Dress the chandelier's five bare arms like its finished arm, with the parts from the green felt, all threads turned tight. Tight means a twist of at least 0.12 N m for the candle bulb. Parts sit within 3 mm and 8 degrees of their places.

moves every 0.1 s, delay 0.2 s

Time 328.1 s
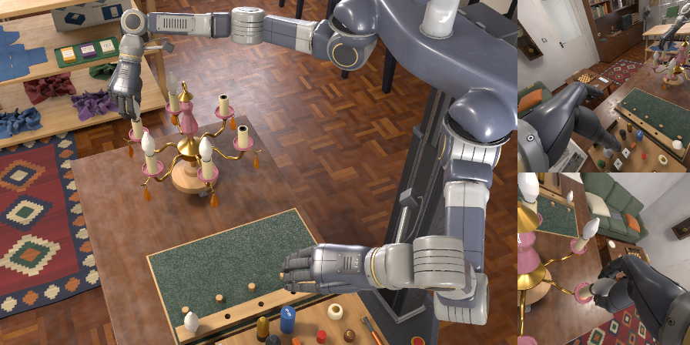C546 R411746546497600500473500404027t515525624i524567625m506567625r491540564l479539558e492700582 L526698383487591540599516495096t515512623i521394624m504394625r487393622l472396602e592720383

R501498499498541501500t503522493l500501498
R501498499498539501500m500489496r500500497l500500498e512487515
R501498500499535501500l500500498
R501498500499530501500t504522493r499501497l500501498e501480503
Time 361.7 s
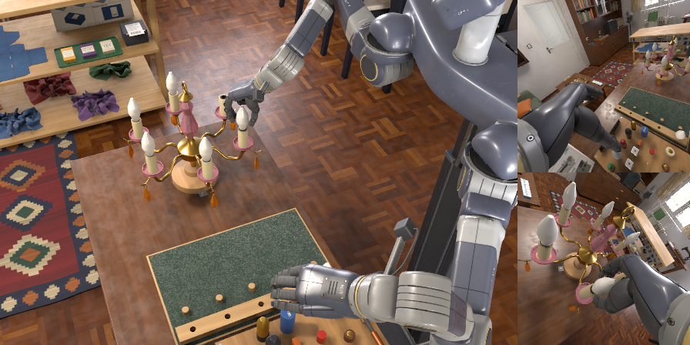C546 R487745536500600501405500532038t515521625i524573626m506573625r490541559l479540554e548675596 L522698372493591542597516480096t515512623i521394624m504394625r487393622l472396602e586720363

R500499500499465500500r500500502l500500502
R500499501499467500500r500500502
R500499501499468500500r500500502
R500499501499468500500e502535506
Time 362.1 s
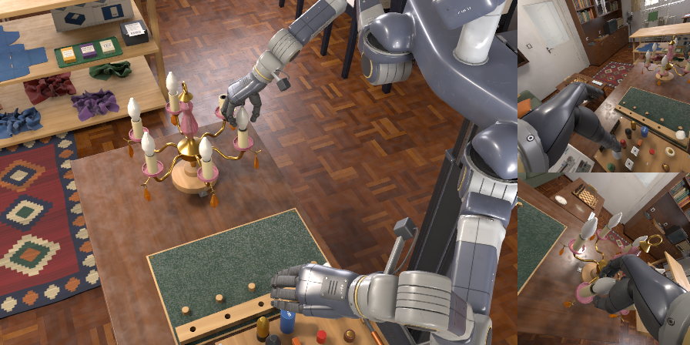C546 R487745536500600502404500471038t515520625i524573626m506573625r490540564l479539558e564674600 L522698372493591542597516480096t515512623i521394624m504394625r487393622l472396602e586720363

R500499501500465500500e497559507
R501499500500460500500e487567501
R501500500500456499500
R501501500501452499500
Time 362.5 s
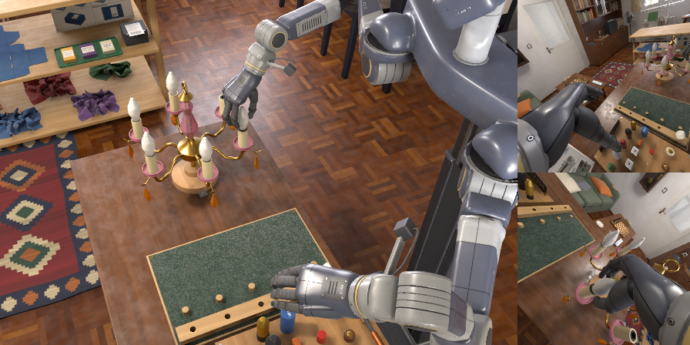C546 R487745536499600501430500428038t515520625i524573626m506573625r490540566l479539559e566689603 L522698372493591542597516480096t515512623i521394624m504394625r487393622l472396602e586720363

R501500500501448500500t500506500i500494500m501496501
R501500500501446500500e451499483
R501499500501449499500t500506500i500494500m500495500
R501499500501462499500t500502499i500499499m500499499
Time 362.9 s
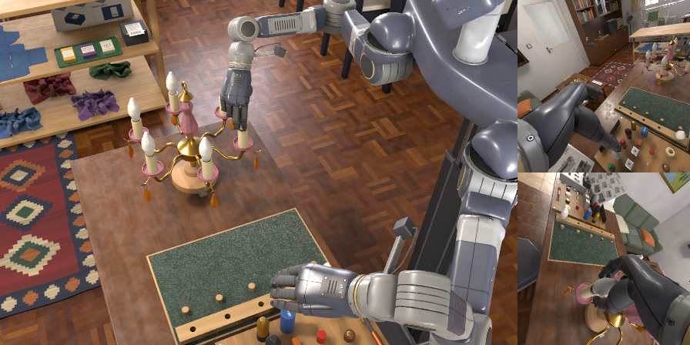C546 R487745536499600500496500400035t515521625i524572626m506572625r490540566l479539559e552703599 L521698373493591541597516480096t515512623i521394624m504394625r487393622l472396602e586720363

R500499500501477500500t500510497i499495498m500496498r500500499l500500499e477494488
R501499500501489500500t501520494i499491497m500493497r500500497l501500497
Rt501524493i499488497m499490496
R501498500r500500497l501501497
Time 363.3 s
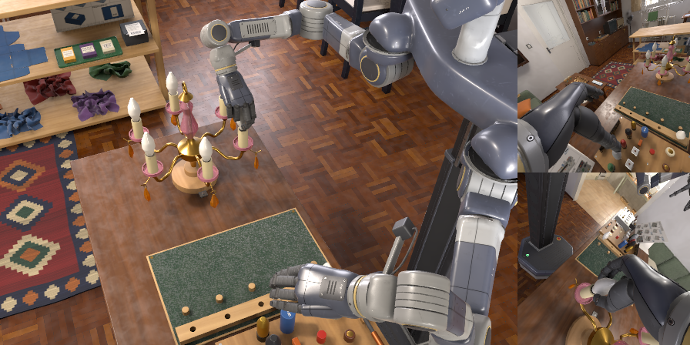C546 R487745536500600500552500415028t516525624i524567625m506568625r490540566l479539559e537701592 L521698373493591541597516480096t515512623i521394624m504394625r487393622l472396602e586720363

Rr500500497l501501497
R501498500501502501500m500490497
R501498500501509501500t500522493r500500497l500500498
R501498500500519501500l500500498
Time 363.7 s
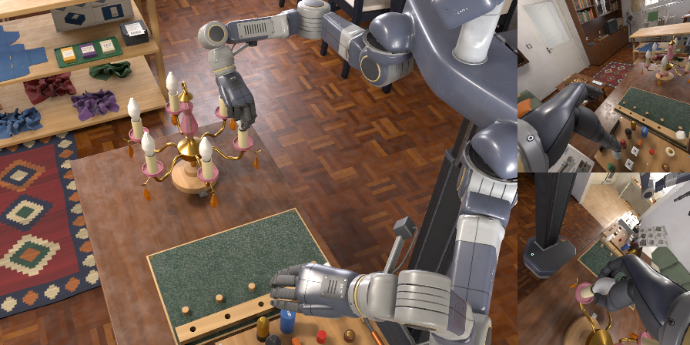C546 R487746536500600500554500416025t516527624i524566625m506567624r490540562l479540555e536701591 L522698373493591541597516480096t515512623i521394624m504394625r487393622l472396602e586720363

R501498500500535501500r500501497l500500498e530502515
R501499500500548501500
R501499500499553501500e545501516
R501498500499553501500t502522493r500501499l500501499
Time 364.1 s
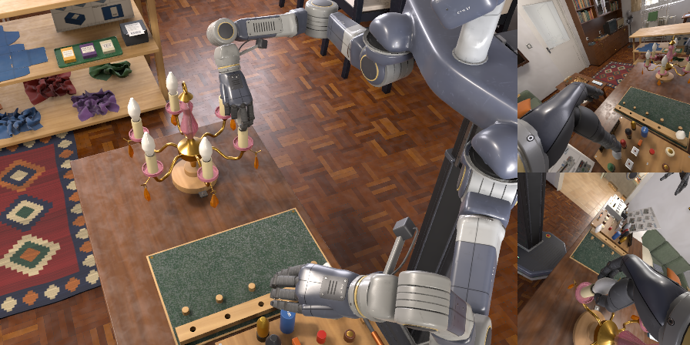C546 R487746537499600501526501403025t515527624i524566625m506567625r490540558l479540553e544702596 L521698373493591542597516480096t515512623i521394624m504394625r487393622l472396602e586720363

R501498500500549501500e536485510
R500499500500545501500e526470507
R500499500499541501500r499501499l500501499e517464504
R501498500499537501500
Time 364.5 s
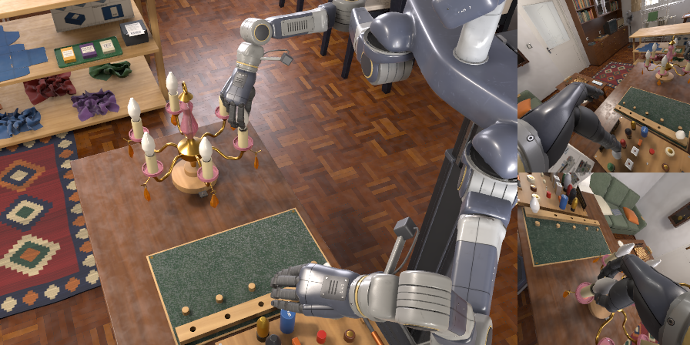C546 R487746536500600501450501414025t515527624i524566625m506568625r490541557l479541551e562700602 L522698373493591542597516480096t515512623i521394624m504394625r487393622l472396602e586720363

R501498500500534500500e496467497
R501499500500534500500
R501499500499535501500
R501499501499536501500e476495495
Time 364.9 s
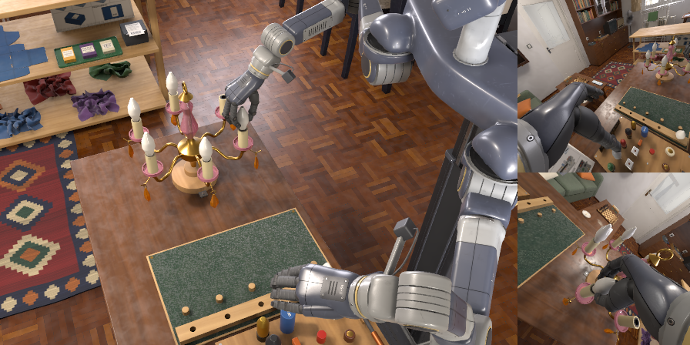C546 R487746536500600502411501455025t515527624i524566625m506567625r490542556l478542551e566684602 L522698372493591542597516480096t515512623i521394624m504394625r487393622l472396602e586720363

R501499501500539500500
R500498501500545500500
R500498501500549501500e441502478
R500498501500552501500e439501471
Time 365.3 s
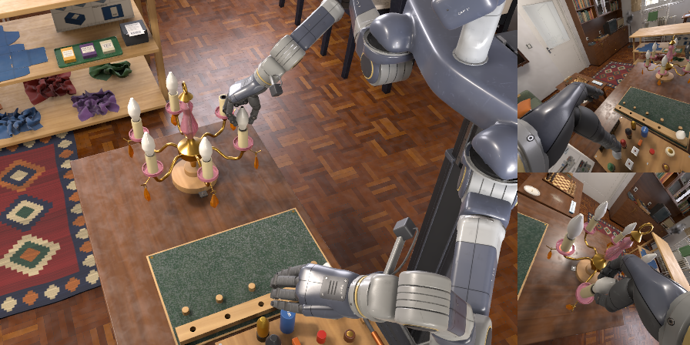C546 R487746536500600501400500509025t515527624i525567625m506568625r490542556l478542551e555681600 L522698372493591541597516480096t515512623i521394624m504394625r487393622l472396602e586720363

R501499501500549500500t502514496i498492498m500493497r500501500e447493467
R501498501500537500500t500504499i500498499m500498499r500501500e464489472
R501498502501520500500t500499500i500501500m500501500r500499500
R502498502500500500500t500498500i500503500m500503500r500499500
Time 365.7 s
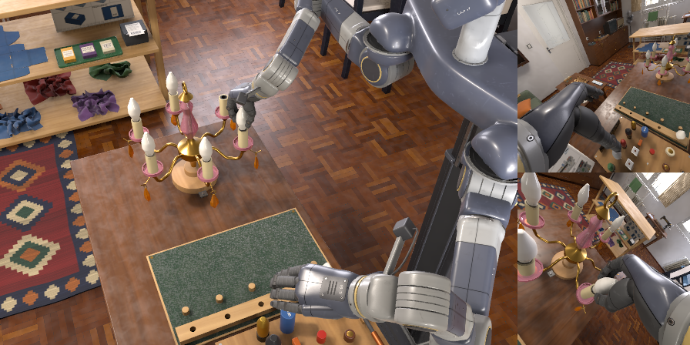C546 R487746536499600500434499575025t515527624i524566625m506567625r490542556l478542551e532681588 L521698372493591541597516480096t515512623i521394624m504394625r487393622l472396602e586720363

R502499501500482499500t501498500i500504500m500504500
R502499501500464499500t500497500i500505500m500505500r500500501l500500501e532493521
R501500501500452499500t500497500m500503500r500500503l501497503
R502500500500448500500i499502500m500501500r500499503l500499504e559497529
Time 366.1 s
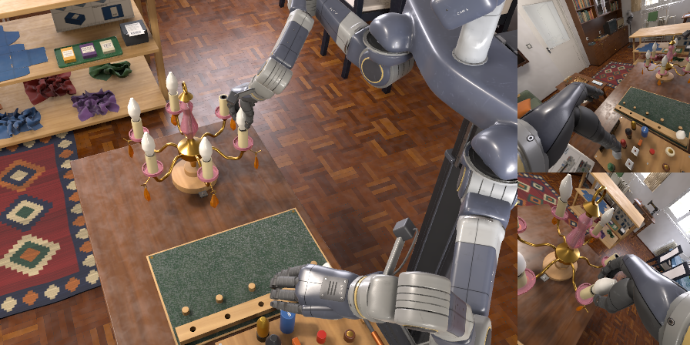C546 R487746536499600501437499578032t515523624i524569625m506571625r490542556l478542550e530679587 L522698372493591542597516480096t515512623i521394624m504394625r487393622l472396602e586720363

R502500500500449500500t500499500r500499507l501498504
R502500500500455500500r500499505l500499505e548496514
R501500500499462500500r500500504
R500499500499465500500r500500502l500501503
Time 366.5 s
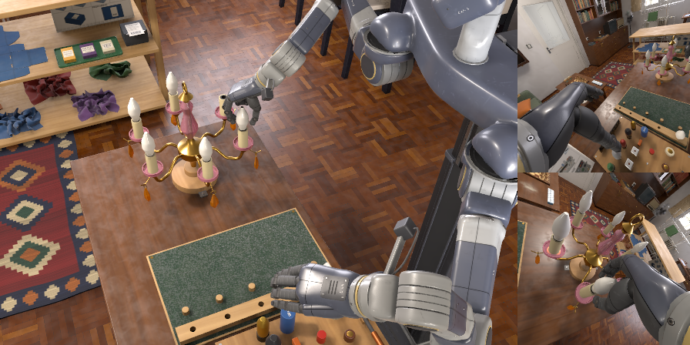C546 R487746537500600502401500514038t515520624i524573625m506573625r490541560l478540555e554677599 L522698373493591542597516480096t515512623i521394624m504394625r487393622l472396602e586720363

R500499500499466500500r500500502l501500502
R500499501499468500500
R500499501499469500500r500500501e503528505
R500498500500465500500e497553506
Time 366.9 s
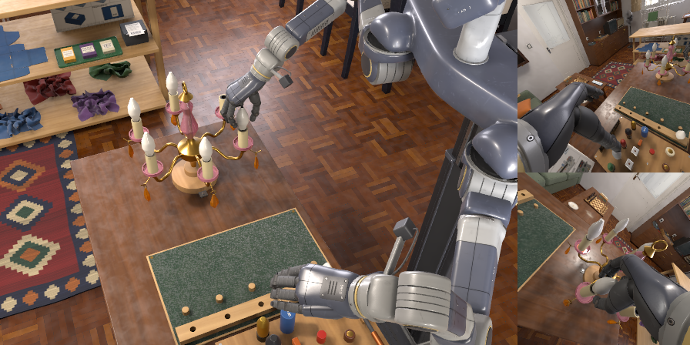C546 R487746536500600502409501459038t515520624i524573625m506573625r490540565l478539559e565676601 L522698372493591542597516480096t515512623i521394624m504394625r487393622l472396602e586720363

R501499500500460500500e488566501
R501500500500456500500
R501501500500451500500
R501500500501448499500t500505500i500496500m500495500
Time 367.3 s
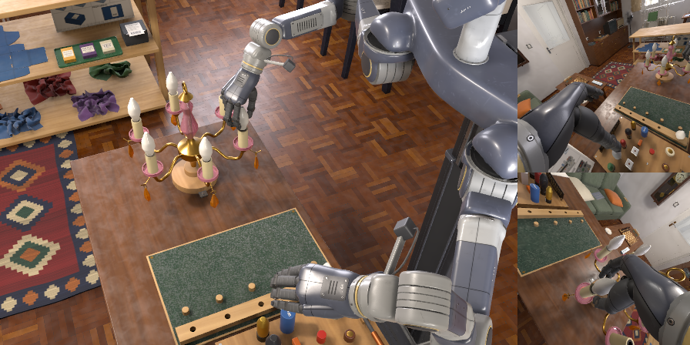C546 R487745536500600501443501418038t515520624i524573625m506573625r490540566l479539560e564696602 L522698373493591542597516480096t515512623i521394624m504394625r487393622l472396602e586720363

R500499500501446499500e450499483
R500499500501449500500t500505500i500496500m500495500
R501499500501462500500t500501500i500496500m500495500e465492484
R501499500501479500500i500498500m501500500
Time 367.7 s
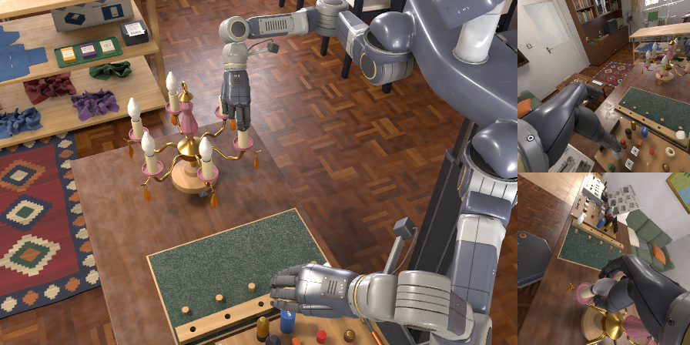C546 R487746536499600500517500402031t515523624i524570625m506570625r490540566l479539560e546702597 L521698373493591541597516480096t515512623i521394624m504394625r487393622l472396602e586720363

R502499501501498500500t500510498i500497499m500497499r500500499l500501499
R502500501501516500500t501519495i499493498m500493497r500500497l500500497
R502500501501535500500t502525492i499490497m499490496l501500497e529504514
R502499501500548501500t503523493m499490496r500500497l501500497e542502518
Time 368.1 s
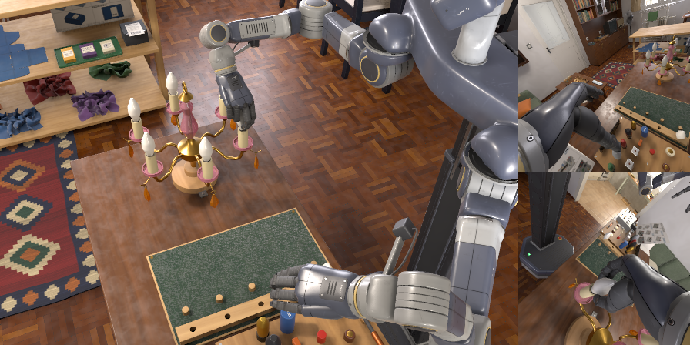C546 R487746536499600500549501413029t515524625i524568625m507568625r490540566l479539559e538701593 L521698372493591542597516480096t515512623i521394624m504394625r487393622l472396602e586720363

R502499500500553501500t503523493i498489497m499489496r500500497l501501497
R502499500500554501500t504522493e543493513
R501499500499550501500r500500497l500500498e536482510
R501499500499545501500l500500498e526469506
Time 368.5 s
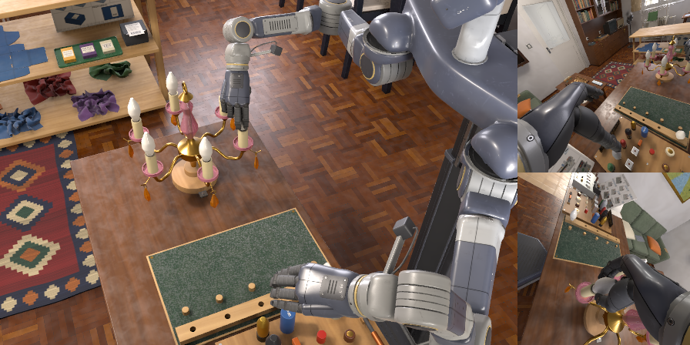C546 R487746537500600502486502401025t514527624i524567625m506567625r490540562l479539555e554702599 L522698373493591541597516480096t515512623i521394624m504394625r487393622l472396602e587720363

R501499500500541501500r500501497l500500498
R501499500500536501500e508467501
R501499500500534501500e499465498
R501499500500533501500r499501499l500501499
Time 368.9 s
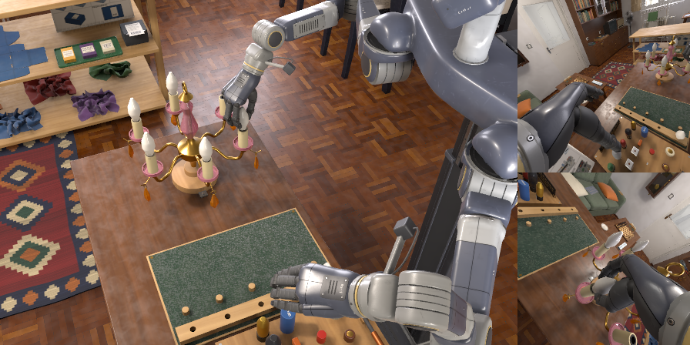C546 R487746537500600501425501434025t515527624i523567625m505567625r490540558l479540553e566691603 L522698373493591542597516480096t515512623i521394624m504394625r487393622l472396602e586720363

R502499499500534501500
R501499500499536501500
R501499500499539501500r500501499l500501499e464499491
R501499500500545500500
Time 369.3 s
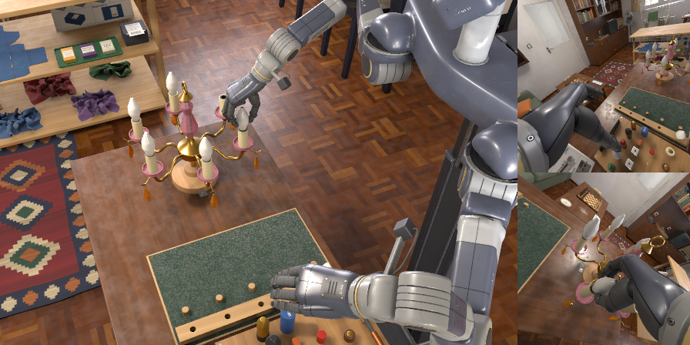C546 R487746536500600501402500479025t515527624i523568625m505567625r490542557l479541552e563681601 L522698372493591542597516480096t515512623i521394624m504394625r487393622l472396602e586720363

R500499500500550500500e438502476
R500499500500553501500
R500498501500550501500t501515496i499492498m500493497e446495466
R500498501501537500500t500504500i500498500m500498500e463489473
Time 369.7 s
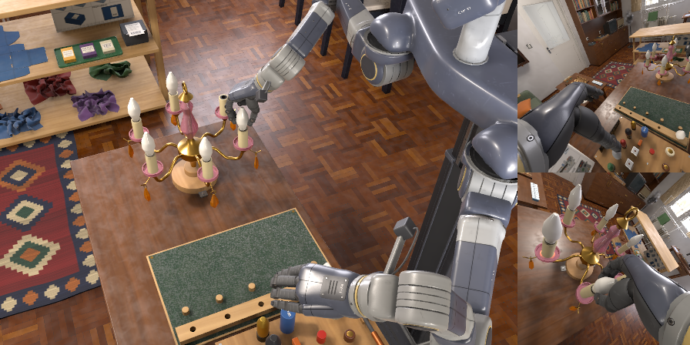C546 R487746536500600500411500545025t515527624i523567625m505567625r490542556l478542551e543682595 L522698373493591541597516480096t515512623i521394624m504394625r487393622l472396602e586720363

R501498501501520499500t501500500i500501500m500501500
R501499501500501499500t501499500i500503500m500503500
R501499501500483499500t502498500i500504500m500504500e512494508
R502499501500466499500t501498500i500504500
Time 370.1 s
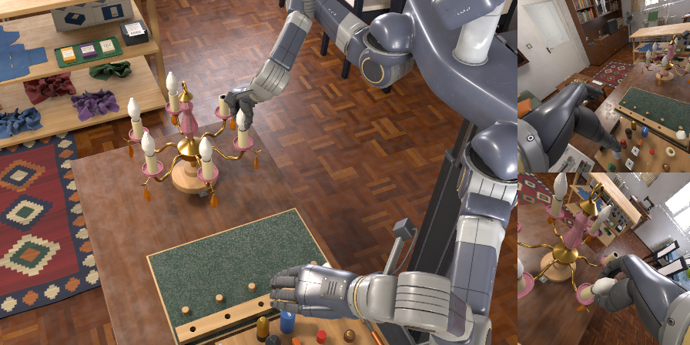C546 R487746536499600501447499585028t514524624i524568625m505568626r490542556l478542551e528680585 L521698372493591542597516480096t515512623i521394624m504394625r487393622l472396602e586720363

R502500501500454499500t501498499i500502500m500502500e547492527
R502500501500449500500e558493528
R502500500500450500500t500499500m500501500r500498503l500499501
R502500500500455500500i500501500r500498506l501498505e548498515
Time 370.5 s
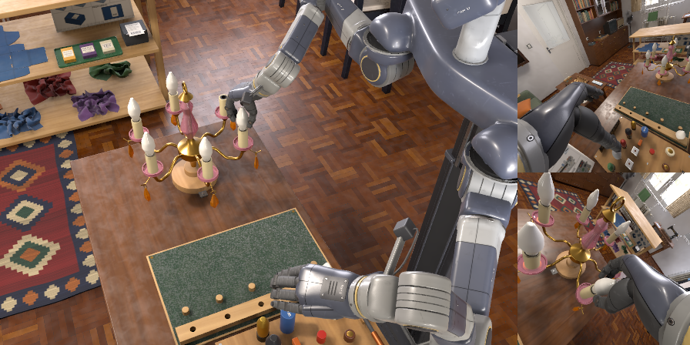C546 R487746536500600501415500552035t516522624i523572625m505572625r490542556l478542551e540677593 L522698372493591542597516480096t515512623i521394624m504394625r487393622l472396602e587721363

R501500500499460500500m501501500r500499505l500499504
R500499500499464500500t499499500r500500503l500499503
R500499500499467500500r500500502l501498503
R500499501499469500500r500500502l501499503
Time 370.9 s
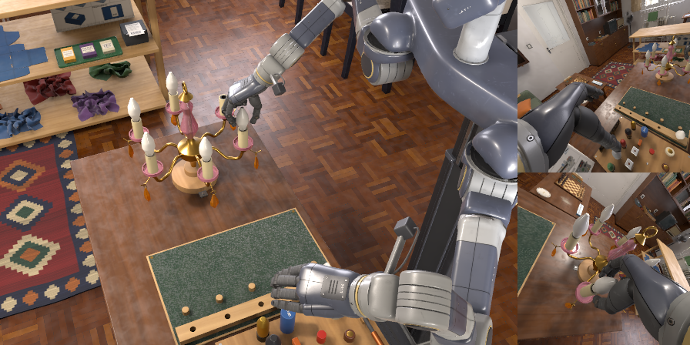C546 R487746536500600502401500485037t516521624i523573625m506572625r490540561l478540555e561676600 L522698373493591541597516480096t515512623i521394624m504394625r487393622l472396602e586720363

R500499501499468500500r500500502
R501499501500465500500r500500502e498551506
R501499500500463500500r500500502l500500502e489564502
R501500500500459500500t500504500i500496500m500495500r500500502
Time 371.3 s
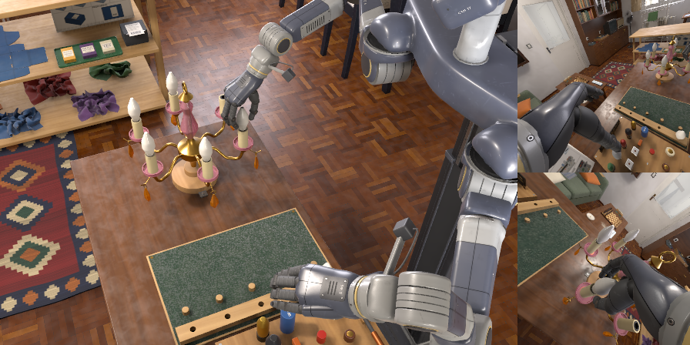C546 R487746536500600501420501440038t515520624i523573625m506573625r490541564l479539558e566680602 L522698372493591542597516480096t515512623i521394624m504394625r487393622l472396602e586720363

R501500501501454500500
R501500500501456500500t500504500i500496500m500495500
R501500499500468499500t500503500i500496500m500500499
R501499500500482500500t500499500i500496500m500501500
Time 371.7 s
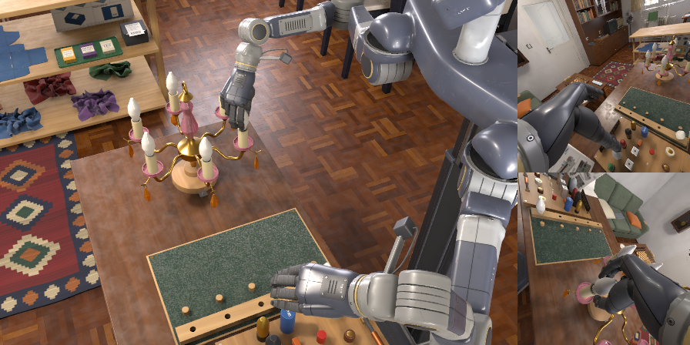C546 R487746537499600501471501404032t515523624i523570625m506570626r490540566l479539560e558701601 L522698373493591541597516480096t515512623i521394624m504394625r487393622l472396602e586720363

R501499500500492500500t500505499i500498499m500497499r500500499l500501499
R502499501501498500500t501511498i500496499m500493499r500500497l501501498
Ri499497499l501501497
R501499500t501511498i499495499m500494498r500500497
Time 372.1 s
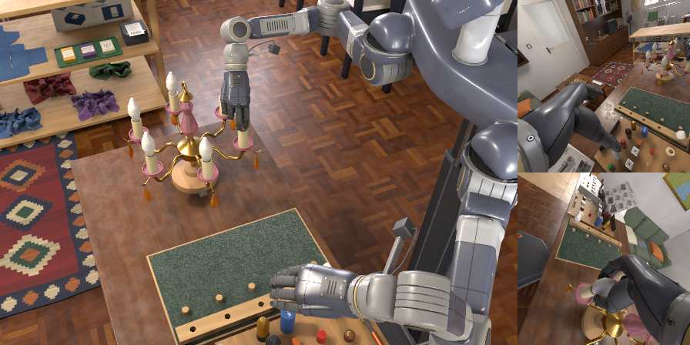C546 R487746536499600500504500400030t515523624i524568625m506569625r490541566l478539559e550703598 L522698373493591541597516480096t515512623i521394624m504394625r487393622l472396602e586720363

R501499500500504500500t501514496i499493498m500492497r500500497l500500498
R501499500500512500500r500500497l500500498e508497503
R501499500500524500500t501516496i499492498m499491497r500500497l500500498
R501499501500539501500r500500497l501501498e531493509
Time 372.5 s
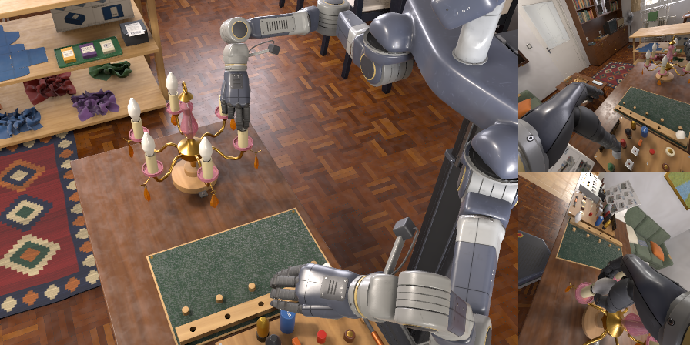C546 R487746536499600501502501400027t515525624i523567625m507567625r490541562l479540556e550703598 L522698373493591541597516480096t515512623i521394624m504394625r487393622l472396602e586720363

R502499500500544501500
R501499500499537501500t502517496m500491497r500501497l500501498e524484506
R501499500499530501500t505519495i499491498m500489496l500500498
R500499501500527501500t507522494i499491498m500488496l500501498
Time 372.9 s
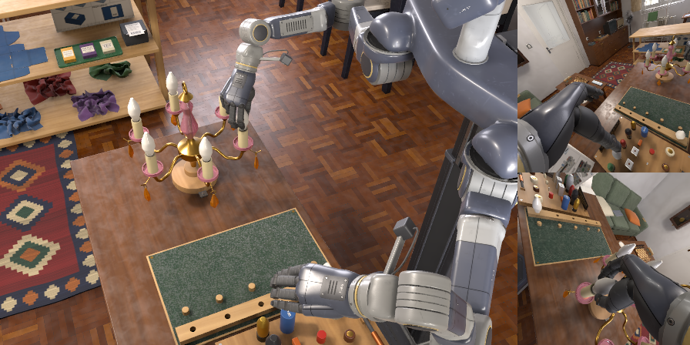C546 R487746536500600501452501412026t513526624i524567625m506567625r490540559l479540554e562699602 L522698373493591542597516480096t515512623i521394624m504394625r487393622l472396602e587720363

R500499501500527501500t508522493i498490497m499487495r499501499l500501499e504479500
R501498500500527500500
R501499501500527500500t509522493r500502499
R501499501500528500500
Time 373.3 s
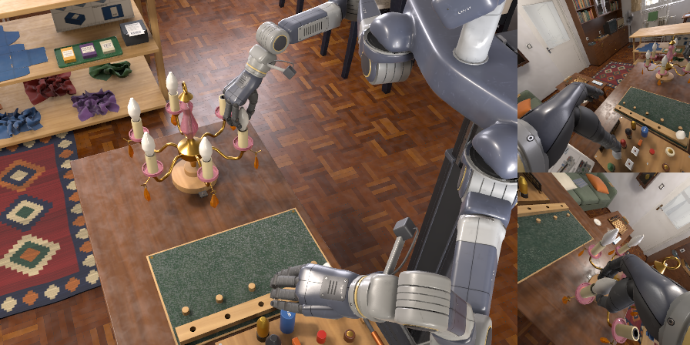C546 R487746536499600501420500440025t511526624i525566625m507567625r490541557l479542551e567691603 L522698373493591541597516480096t515512623i521394624m504394625r487393622l472396602e586720363

R502498500499528500500t513522494
R501498500500528501500
R502497498500523501500
Rt515519495i497488497m500491497
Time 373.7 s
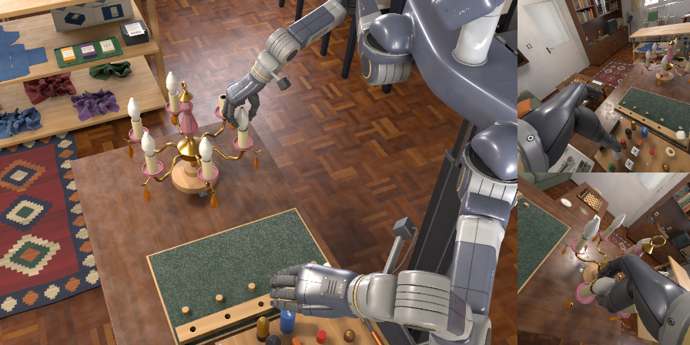C546 R487747537500600501403500477023t509528623i524567625m506565625r490543556l478542551e564686602 L521698373493591541597516480096t515512623i521394624m504394625r487393622l472396602e586720363

R502498496500503500500t515517495m500494498
Rt515516496i498489497m500495498
Rt514514497i498492498m500497499
R502497495t508508499i499495499m500498499
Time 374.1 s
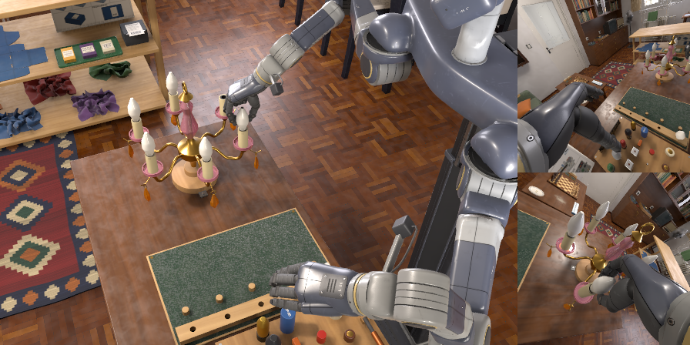C546 R487747538499600501400499498021t510529623i524567625m506562624r490543556l478542551e560687602 L521698373493591541597516480096t515512623i521394624m504394625r487393622l472396602e586720363

Rt500501500i500499500m500499500
R502497495499500500500t500499500i500501500m500501500
Rt501498500i500503500m500502500
R502494497t502498500i500504500m500503500
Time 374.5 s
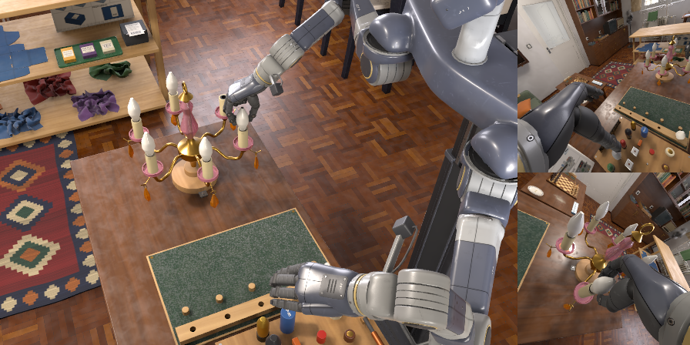C546 R486746537499600501400499498024t508527624i524568626m506563625r490543556l478542551e560687601 L521698373493591541597516480096t515512623i521394624m504394625r487393622l472396602e586720363

R502490497t503495500i500507500m500508500r500499502l500499501
R502483499t504495500m500508499l500500502e500487499
R502473500t504493500i500505500m501509500r500498506l500500503e502480498
R502472499t503495500r500499504l500499503
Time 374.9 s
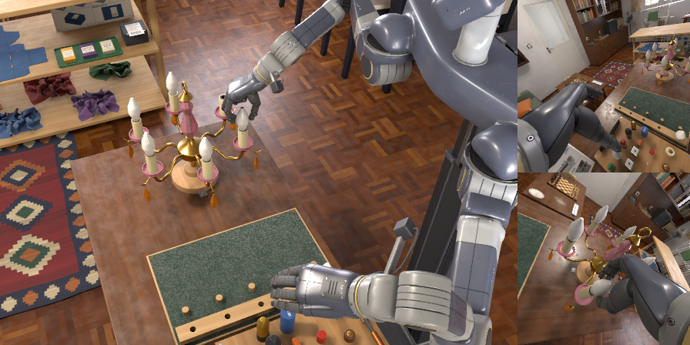C546 R487743536499600501400499498035t510522624i524574626m506570625r490543557l478541552e559686601 L522698372493591542597516480096t515512623i521394624m504394625r487393622l472396602e586720363

R502481494t502497500l501497504
R503492484r500500502l501498504
R505503470500499500500l501499504
R506511459500498500500r500500502l500500502e456497485
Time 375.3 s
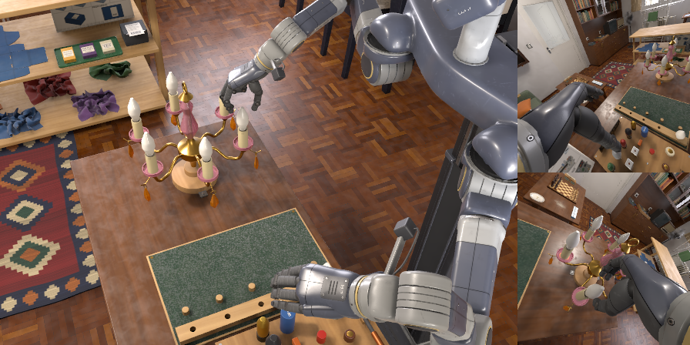C546 R487733534499600501400499498046t514516624i524577626m507577625r490541561l479539556e560679600 L522698372493591541597516480096t515512623i521394624m504394625r487393622l472396602e586720363

R507515453500497500500r500500502l500500501e448498478
R508517450500496500500l500500501e445503473
R509518450500496500500r500500502e445507467
R511518451500496500500e448509462
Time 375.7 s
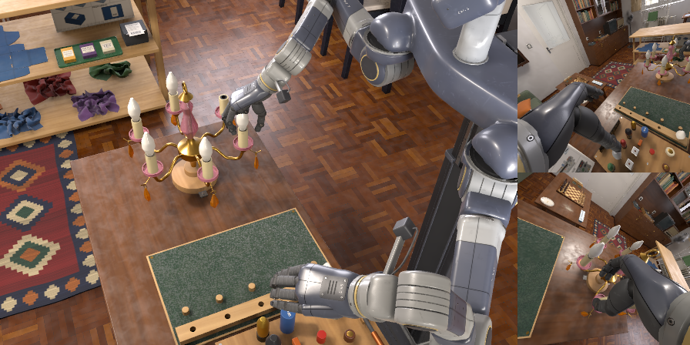C546 R490738515499600501400499494046t514516624i524577626m507577625r490541564l479539559e542678594 L521698373493591541597516480096t515512623i521394624m504394625r487393622l472396602e586720363

R514518452500496500500r500499501e452510457
R517518453499496500500e458513453
R520519454499496500500e463516450
R524519456500495500500e468517446
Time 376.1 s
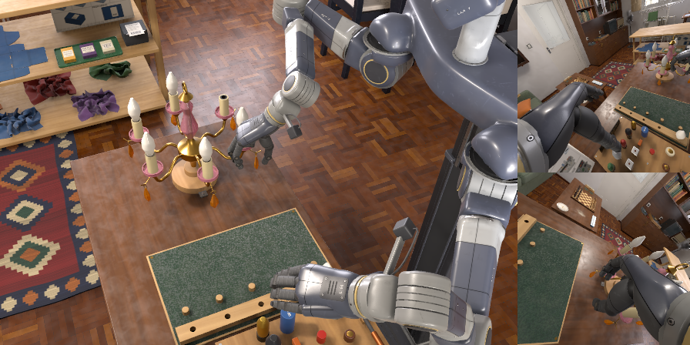C546 R495747493500600501401500488046t514516624i524577626m507577625r490541566l479539560e519681577 L522698372493591541597516480096t515512623i521394624m504394625r487393622l472396602e586720363

R528518458500495500500e473517447
R531519460499495500500e480519444
R534519463499496500500e485520444 Le500501501
R537519466500496500500e491521443
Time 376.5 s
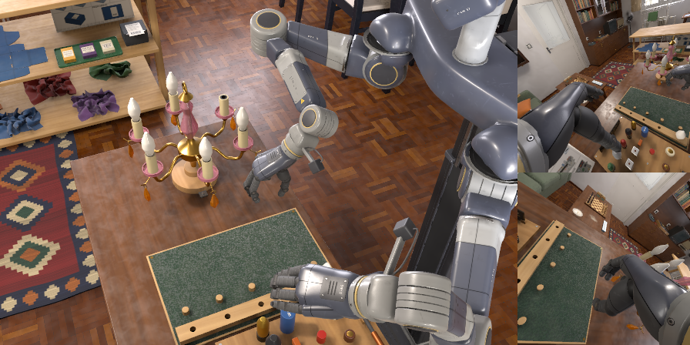C546 R506756473500600500402500481046t514516624i524577626m507577625r490540566l479539560e505689553 L522698372493591542597516480096t515512623i521394624m504394625r487393622l472396602e586720363

R539519468500496500500e496521444
R539519469500496500500e502522445
R539520471500496500500e507522448
R538522472499496500500e511521452
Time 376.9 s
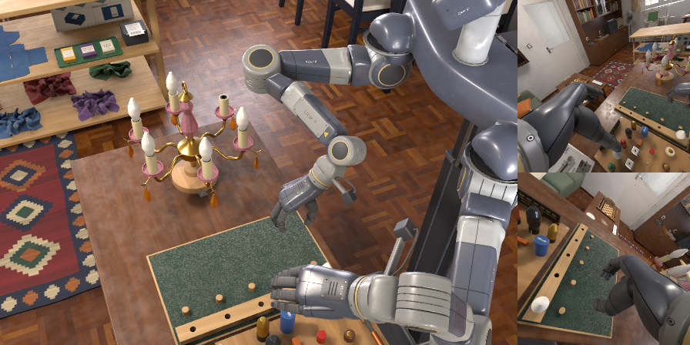C546 R523765458500600500403500475046t514516624i524577626m507577625r490540566l479539560e501698527 L522698372493591542597516480096t515512623i521394624m504394625r487393622l472396602e586720363

R534523475499496500500e513519459
R526522482
R514517490
R506511497
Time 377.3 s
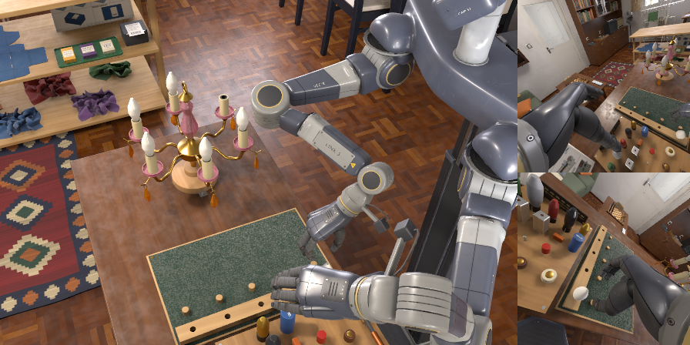C546 R538775446499600500405499469046t514516624i524577626m507577625r490540566l479539560e506707505 L522698372493591542597516480096t515512623i521394624m504394625r487393622l472396602e586720363

hold
R501501501
hold
hold
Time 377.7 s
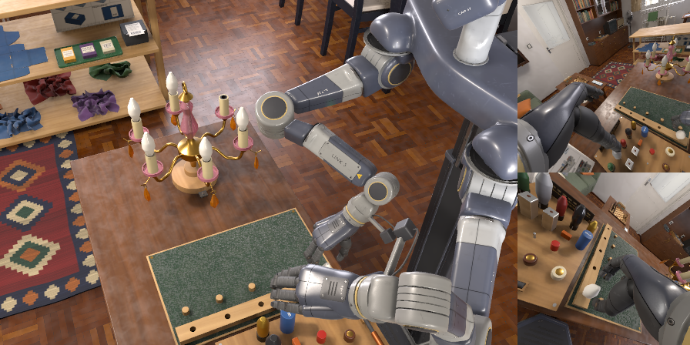C546 R541779444499600500405499469046t514516624i524577626m507577625r490540566l479539560e508711500 L522698372493591542597516480096t515512623i521394624m504394625r487393622l472396602e586720363

R501506501
R502514501
R502522501e503508498
R501526501500499500500t501504500i500495499m500496500e503509499
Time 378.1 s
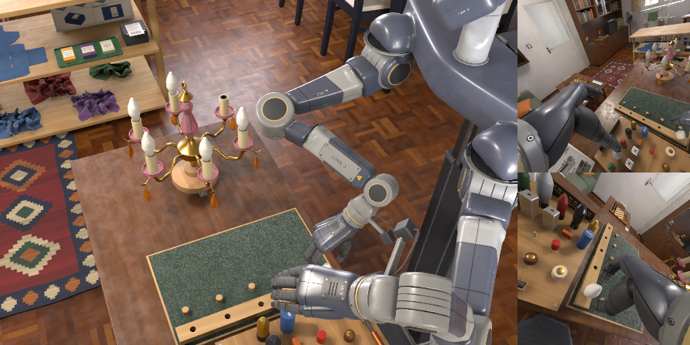C546 R541781444500600500405500469046t514516624i524577626m507577625r490540566l479539560e509712500 L522698372493591542597516480096t515512623i521394624m504394625r487393622l472396602e586720363

R501523501t501512500i500487499m500488500e503510501
R501516501i500489500e502507501
R501508502t500502500i499500500m500499500
R501503502t500505499i499500500m500499499r500500499l500500499
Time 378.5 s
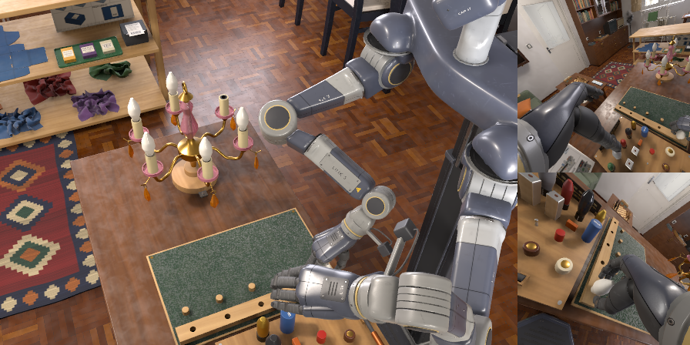C546 R541792444500600500405500469031t515523624i524569625m507570625r490540566l479539560e510717500 L522698372493591542597516480096t515512623i521394624m504394625r487393622l472396602e586720363

Rt501510498i499496499m499495498r500500497l501500497
Rt501512498i500494499m499493498
Rt501512497i500493498m500492497r500500497l501501497
Rt501513497i500493498m500492498r500500497l501500497
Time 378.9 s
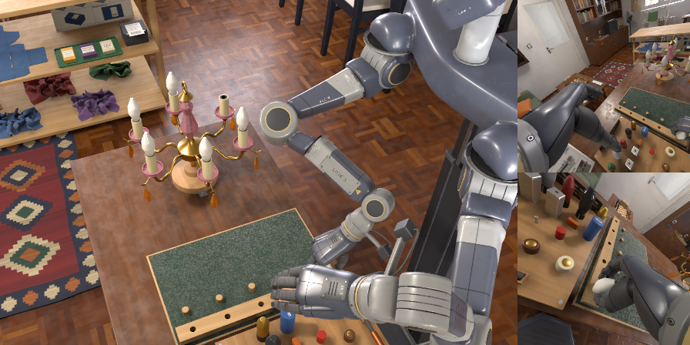C546 R541793444500600500405500469028t515526624i523568625m506569625r490540564l479539558e511718500 L522698372493591542597516480096t515512623i521394624m504394625r487393622l472396602e586720363

R500498501l500500498
R500493501i499494499r500500497l500500498
R501487501l500500498
R500480502r499501497l500501498
